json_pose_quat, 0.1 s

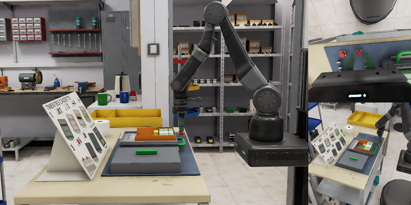R 418 -194 60, 0 0 -100, 1 100 0, 31. Base. Camera 550 1384 413, 0 -99 -14, -100 0 -1
{"arm": {"position": [0.418, -0.194, 0.060], "rotation": [0.001, -0.003, -1.000, 0.001], "gripper": 0.031}, "base": [0.000, 0.000, 0.000]}

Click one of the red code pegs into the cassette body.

{"arm": {"position": [0.418, -0.194, 0.044]}}
